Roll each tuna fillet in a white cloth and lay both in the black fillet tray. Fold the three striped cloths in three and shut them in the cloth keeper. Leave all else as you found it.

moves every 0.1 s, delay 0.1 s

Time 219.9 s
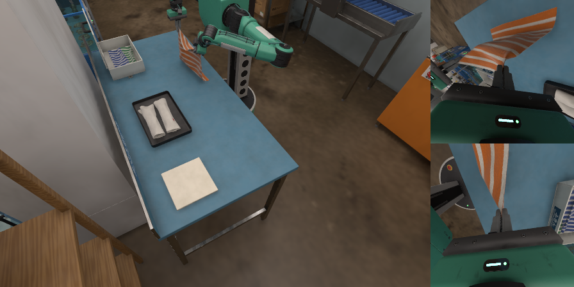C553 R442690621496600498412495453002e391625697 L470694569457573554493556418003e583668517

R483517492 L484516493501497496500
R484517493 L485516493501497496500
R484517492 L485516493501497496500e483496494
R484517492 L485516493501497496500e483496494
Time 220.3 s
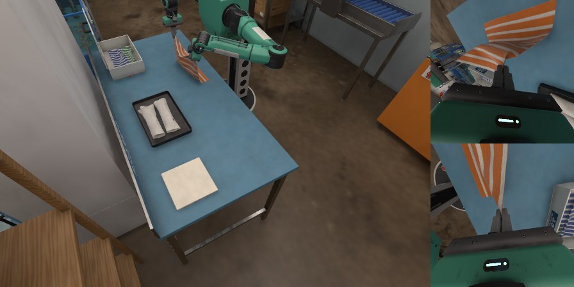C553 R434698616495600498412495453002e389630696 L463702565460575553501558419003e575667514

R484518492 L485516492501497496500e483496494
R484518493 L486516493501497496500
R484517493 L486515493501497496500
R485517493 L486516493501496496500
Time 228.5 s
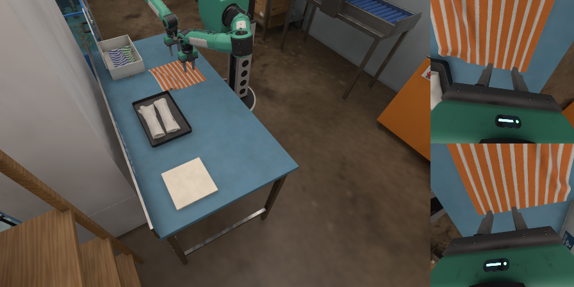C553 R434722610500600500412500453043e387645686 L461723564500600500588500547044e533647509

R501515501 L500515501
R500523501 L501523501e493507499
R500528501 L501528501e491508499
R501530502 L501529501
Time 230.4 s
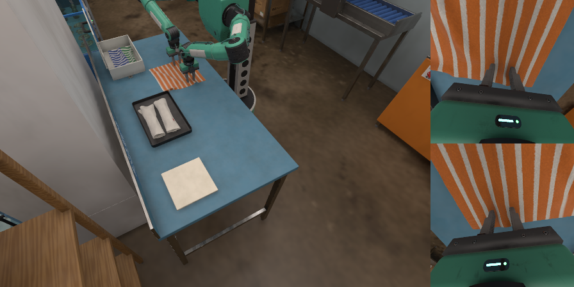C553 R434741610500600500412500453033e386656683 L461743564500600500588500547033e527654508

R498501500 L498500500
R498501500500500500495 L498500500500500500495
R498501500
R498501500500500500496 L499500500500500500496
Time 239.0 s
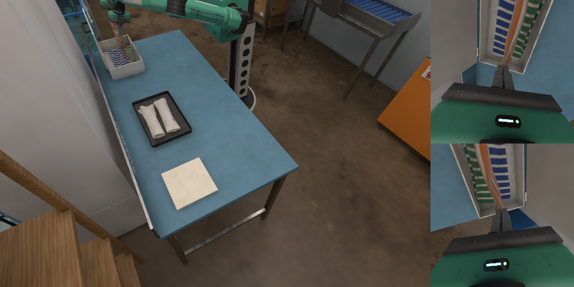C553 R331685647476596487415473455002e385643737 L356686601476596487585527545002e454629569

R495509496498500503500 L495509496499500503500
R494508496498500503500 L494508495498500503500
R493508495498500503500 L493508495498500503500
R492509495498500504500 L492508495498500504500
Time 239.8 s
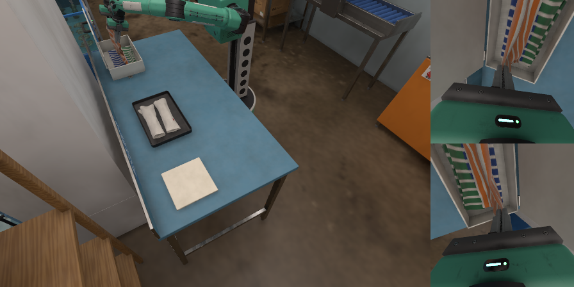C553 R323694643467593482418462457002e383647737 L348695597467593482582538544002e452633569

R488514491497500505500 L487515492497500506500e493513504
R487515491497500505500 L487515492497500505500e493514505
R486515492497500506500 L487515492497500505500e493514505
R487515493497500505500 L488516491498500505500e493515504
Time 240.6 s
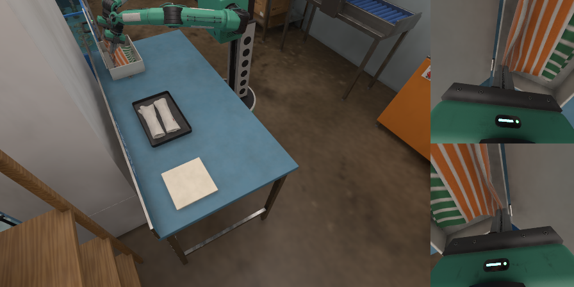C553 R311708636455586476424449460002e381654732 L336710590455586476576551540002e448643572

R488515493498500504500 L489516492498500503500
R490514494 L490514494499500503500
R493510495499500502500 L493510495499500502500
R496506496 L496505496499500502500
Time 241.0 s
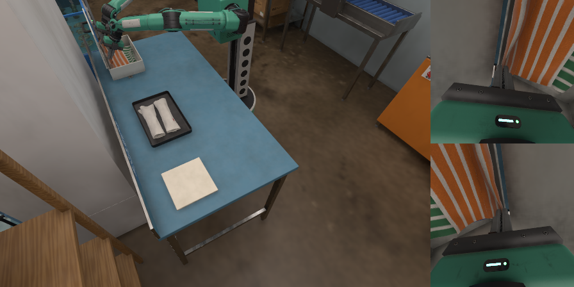C553 R305715633452584474426445461002e380659728 L331717588452584474574555539002e445650574

L500502498
R501499500500500501500
R502498500
hold
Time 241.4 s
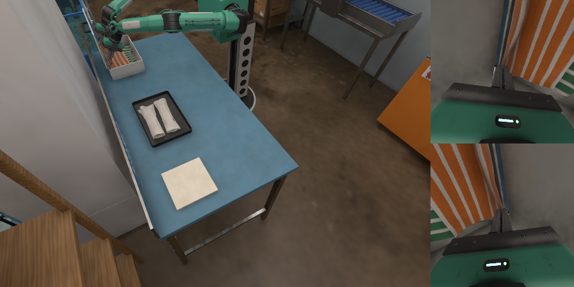C553 R304717633450583474427444461002e380660727 L330718587451583473573556539002e445652575

hold
R504499501500500499500 L504500501501500499500
R506500502 L506500503
R508501504501500498500 L509501504501500498500
R510502505502500497500 L511502504501500497500e500499501
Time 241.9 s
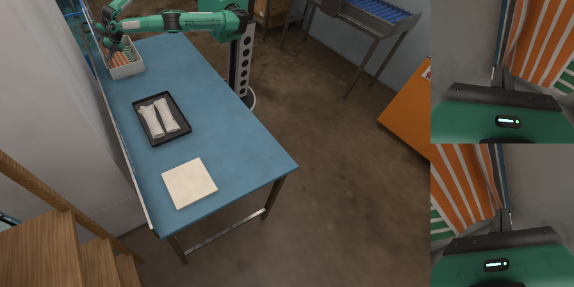C553 R305717633451583474426445461002e380660728 L331718587452584474574555539002e445652574

R512503505502500497500 L512503505502500497500
R512504505502500497500 L511503505502500497500
R512505505502500497500 L512505505502500496500
R512506506502500496500 L512506506502500496500
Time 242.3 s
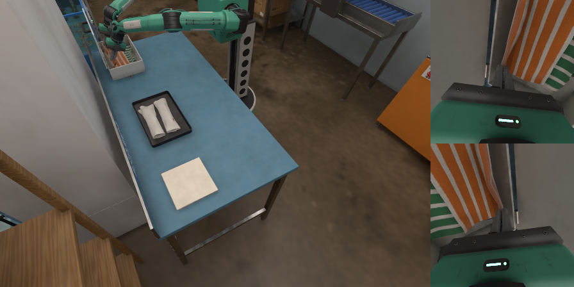C553 R309719636455586476424449460002e380660730 L335720589455586476576551540002e446650573

R512507506503500496500 L512508506502500496500
R512508506503500496500 L513509506503500496500
R512509506502500496500 L513509506503500496500
R512508506502500495500 L512508505502500496500
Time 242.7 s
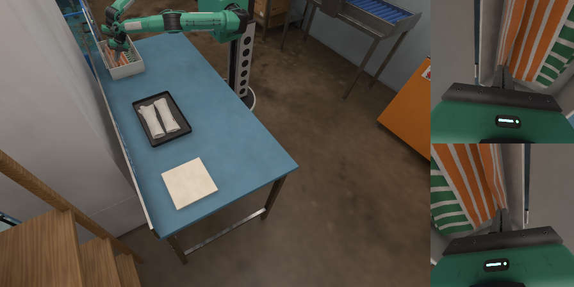C553 R314722638460589479421455458002e380660731 L340724592461590479579544542002e446651571

R512507505502500495500 L512507506502500496500
R512507505503500496500 L512507506503500495500
R512507505503500496500 L511506505503500495500
R511506505503500495500 L511506505503500496500e498504502
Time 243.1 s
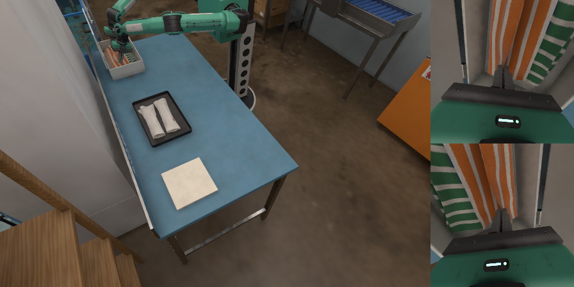C553 R319726641466592482418462457002e380661732 L344728595467593482582538544002e446653570

R510505505502500496500 L511505505502500496500
R510503505502500497500 L511503505502500497500
R511502505502500497500 L510502505501500498500
R510501504 L510501504501500498500
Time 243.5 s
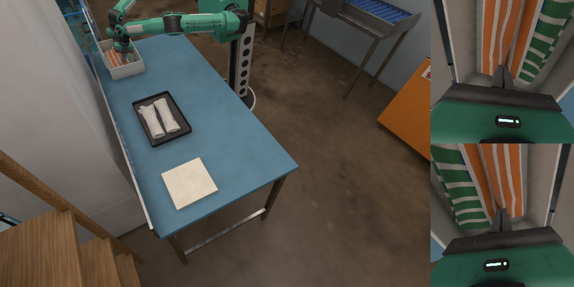C553 R323729643472595485416468456002e381662733 L348730597473595485584531545002e447653569

R508500504 L509501503
R506500503500500499500e500499500 L507500502
R505499501e500499499
R503499500e499501496
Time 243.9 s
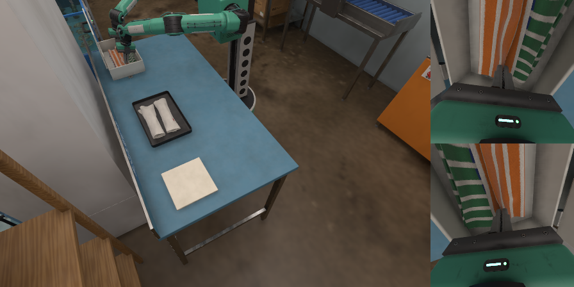C553 R326730644474596486416470455002e381662735 L352731598474596486584529545002e447652568

Re499502496
hold
hold
hold
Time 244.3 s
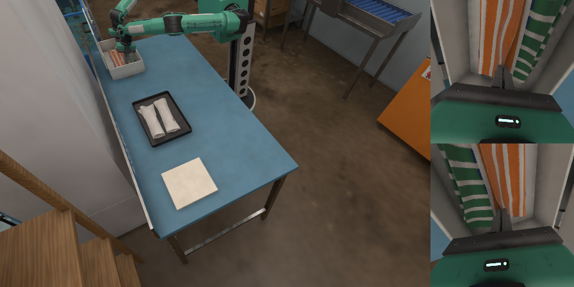C553 R326730645474596486416471455002e381661735 L352731598474596486584529545002e447652568

L502499500
R501499500500500500510 L502499500500500500507
R502499500501500500508 L502499500501500499500
R503499501501500499510 L503499501501500499514
R503499501501500498500 L504500501501500498500
R504499502502500497511 L504500501501500497500
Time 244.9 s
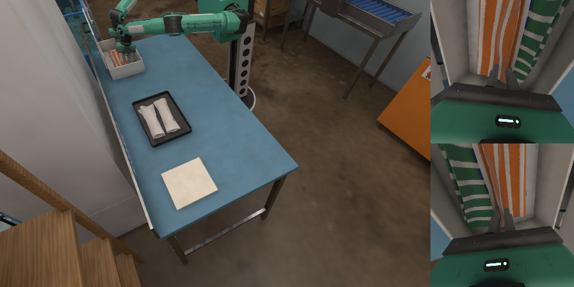C553 R327730645475596487415472455010e381661735 L352731599475596487585528545020e447652568

R506499502503500496500 L505500502502500496500
R507500502503500495500 L507500503503500495503
R508500503503500494500 L509499504504500494500
R508500504504500493503 L509500504504500493500
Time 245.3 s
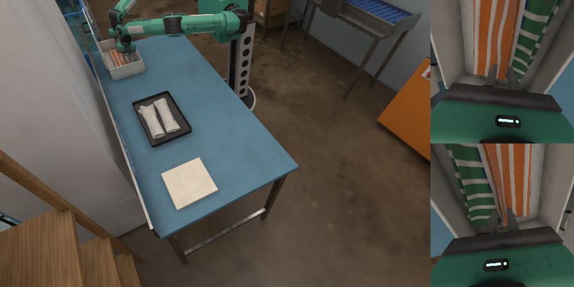C553 R328730646481598490414478454021e381661733 L354732599481598489586522546023e447654568

R507499504504500493500 L508500503504500494500
R506498502503500495500 L506498503503500495500
R505494501502500497500 L504494501502500496500
R504489501502500497500 L504490501502500497503
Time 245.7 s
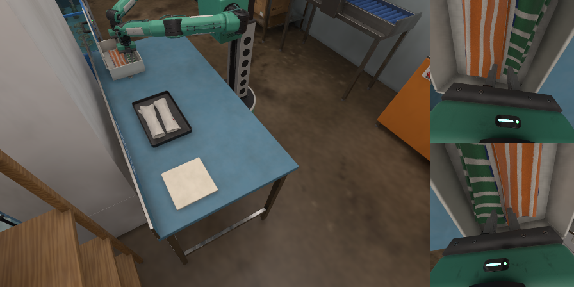C553 R331731647490599495412489453024e380661731 L356732601490599495588511547023e446656569

R503485501 L503485501e499495504
R502481500501500498500 L503482500501500498500e500493505
R502479501 L503480500501500498500e499494505
R502479500501500499503 L503479501501500498500e499495505
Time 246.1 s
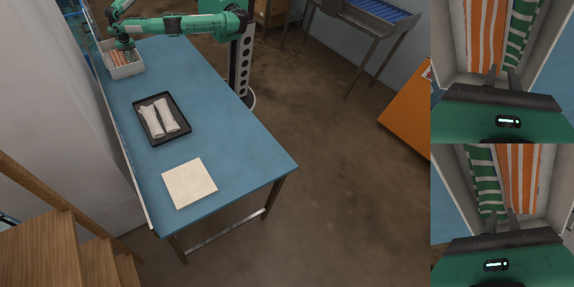C553 R332725647494600497412493453024e380659730 L357726601494600497588507547026e446654570

R503479500501500498500 L502478501501501498500e500494506
R502476500501500498500 L502477500501501498503
R502474501502500498500 L503475500501500498500
R502474500 L503474500
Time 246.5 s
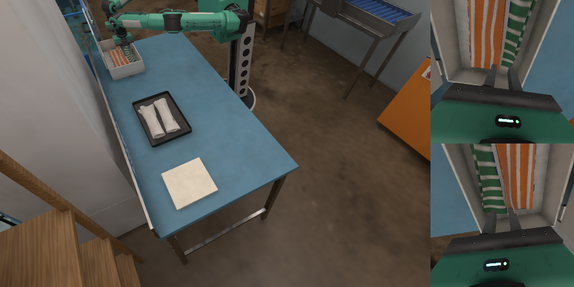C553 R332716648497600498412496453027e381655730 L357717602497600498588503547027e447650571

R502475499501500499500 L503474500501500499500
R503478500501500498503 L502478500501500499500
R502483500 L502484500501500499500
R501490500 L502491500
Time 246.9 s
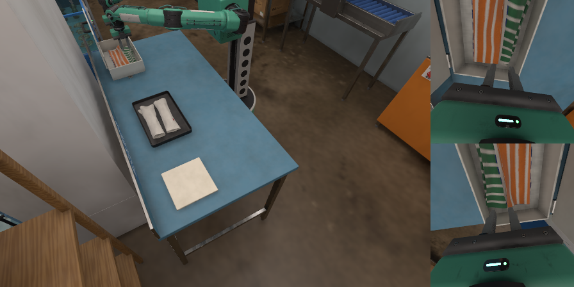C553 R333706648499600500412499453030e381651728 L358707602499600499588501547029e447646572

L502495499
R502498500
hold
hold
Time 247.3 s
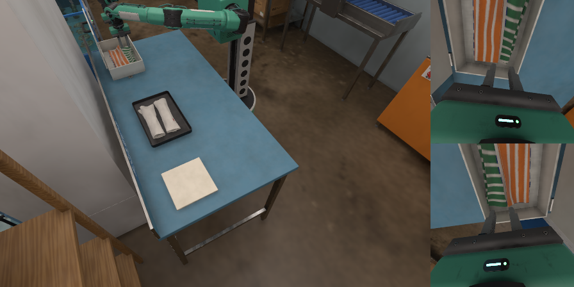C553 R333704648500600500412500453030e381650728 L358704602500600500588500547029e447645572

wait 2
R500492499499500501500 L505497498501500500500
R499483499499500502503 L510495496502500501503
R499475499498500504500e502488499 L515492494504500502500e510492481
R499470497497500505500 L518491494505500503500
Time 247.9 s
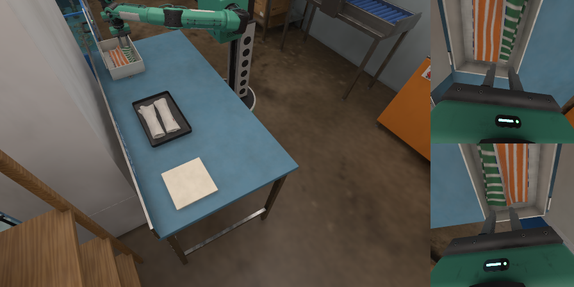C553 R332701648499600499412498453033e382649728 L360704601499600501588500547032e449644569

R498468497497500506500 L521491493505500503500
R496469497497500506503 L522491492505500503500
R493469496496500507500 L523492491506500503500
R491469495496500508500 L523492491506500503503
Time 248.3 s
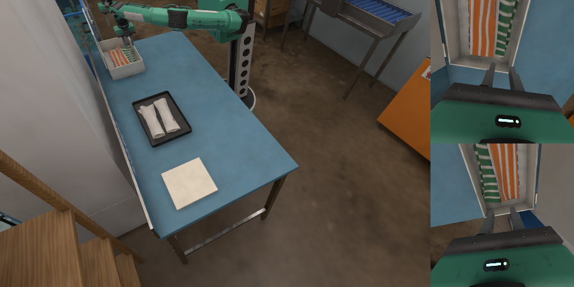C553 R331688647490599495412489453036e383643730 L368701598495600508588500547032e456640557

R490469493496500509500 L523494491506500503500
R488470492495500509504 L523495492506500503500
R486471491495500509500 L523498492506500503500e521502476
R486473491495500510500 L523500492506500503500
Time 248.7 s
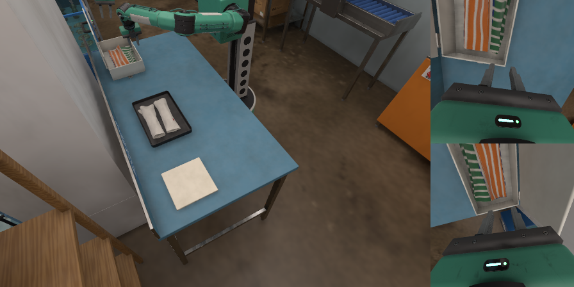C553 R325675644478597488415475454040e384639730 L377698594490598517588500547035e466640543

R486476491495500510500 L525501491507500503500
R486479491495500509500 L527503491508500504503
R486480491495500508500 L527503491508500504500
R486482491495500508500 L528504491507500504504
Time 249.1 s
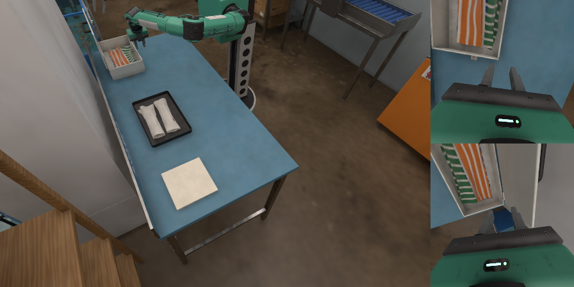C553 R319665641465592481419460457040e385636729 L387699591485595527588500547036e478642532

R487486492496500508500e501495492 L528505492507500504500e529511477
R487490492497500507500 L527505492507500504500e530512479
R487494492497500505500 L525505492507500504500e528513482
R486499492497500504500 L523505493507500503500
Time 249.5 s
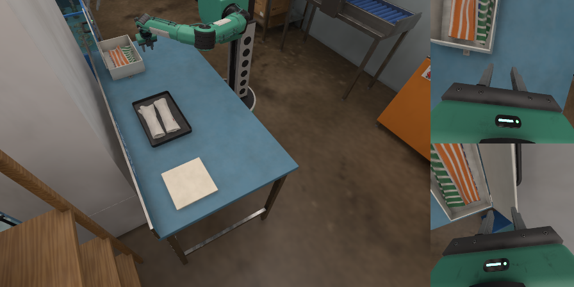C553 R312659637455586476424449459040e386634727 L399702587480591537588501547040e491647521

R487502493498500504500 L519505494506500502500
R488502494498500504500 L516503495504500502504
R491501495 L512502497503500502500
R494500497499500502500 L508501499
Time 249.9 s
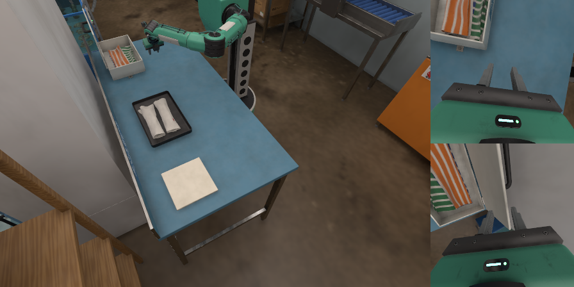C553 R306659633450583474427444461040e385635723 L407704584476586545588500547044e502652515

L504501500501501500500
R500500501 L502500500
L501499500500500500500
hold
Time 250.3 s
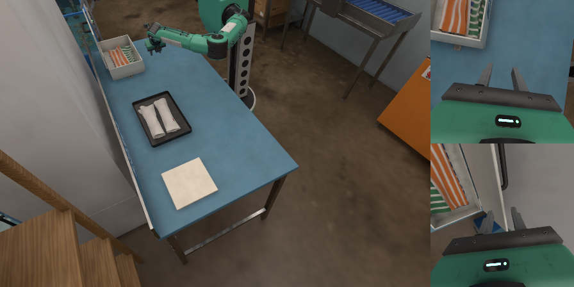C553 R304660633449582473428442462040e385636722 L409705584476585547588500547044e505653514

R501499500
hold
hold
hold
hold
